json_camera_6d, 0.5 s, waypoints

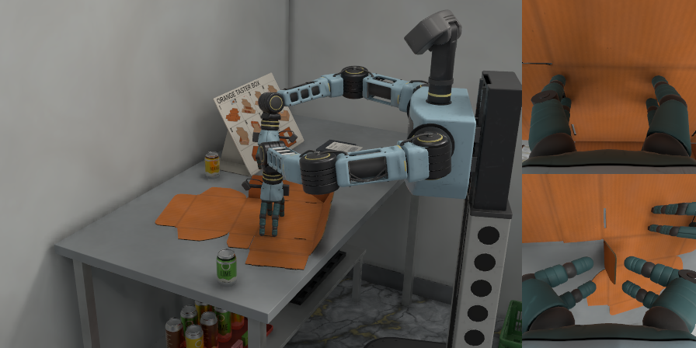R 20 -9 2176, -6 99 11, -18 10 -98, 34, tips 19 -25 109, 19 25 109, -19 25 109, -19 -25 109. L 34 143 2017, 0 92 39, 19 -38 91, 112, tips 19 66 131, 19 -67 131, -19 -66 131, -19 66 131. Base. Camera 922, 0 -92 -38
{"right": {"position": [0.020, -0.009, 2.176], "rotation": [0.981, 0.079, -0.177, -0.184, 0.098, -0.978], "gripper": 0.034, "thumb": [0.019, -0.025, 0.109], "index": [0.019, 0.025, 0.109], "middle": [-0.019, 0.025, 0.109], "ring": [-0.019, -0.025, 0.109]}, "left": {"position": [0.034, 0.143, 2.017], "rotation": [-0.982, -0.076, 0.174, 0.189, -0.378, 0.906], "gripper": 0.112, "thumb": [0.019, 0.066, 0.131], "index": [0.019, -0.067, 0.131], "middle": [-0.019, -0.066, 0.131], "ring": [-0.019, 0.066, 0.131]}, "base": [0.000, 0.000, 0.000]}

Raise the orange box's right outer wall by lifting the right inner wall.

{"right": {"position": [0.119, -0.009, 2.281], "rotation": [0.982, 0.075, -0.174, -0.164, -0.129, -0.978], "gripper": 0.035, "thumb": [0.019, -0.025, 0.110], "index": [0.019, 0.025, 0.109], "middle": [-0.019, 0.025, 0.109], "ring": [-0.019, -0.025, 0.109]}, "left": {"position": [0.034, 0.154, 2.021], "rotation": [-0.981, -0.073, 0.177, 0.191, -0.382, 0.904], "gripper": 0.101, "thumb": [0.019, 0.063, 0.132], "index": [0.019, -0.061, 0.134], "middle": [-0.019, -0.057, 0.134], "ring": [-0.019, 0.059, 0.134]}, "base": [0.000, 0.000, 0.000]}
